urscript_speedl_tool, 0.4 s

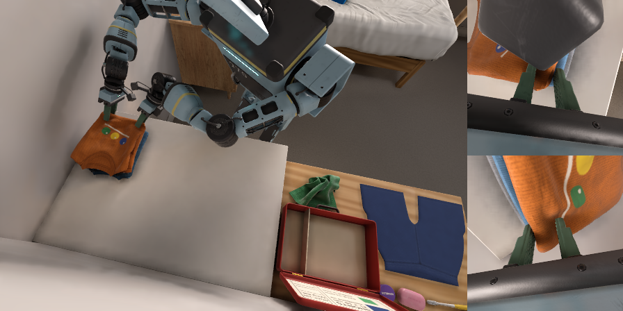R -480 827 577, -36 80 -47, -14 -55 -82, 30. L -349 830 549, -57 72 -39, 15 56 81, 26. Base. Camera 915, 4 90 44, 100 -5 0

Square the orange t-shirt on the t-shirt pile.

speedl(in_tool([-0.006, -0.007, -0.031, 0.29, -0.02, -0.09]), a=5) # right
rq_move(168) # right
speedl(in_tool([0.016, 0.008, -0.030, -0.26, 0.00, -0.15]), a=5) # left
rq_move(169) # left
set_base([0.000, 0.000, 0.000])
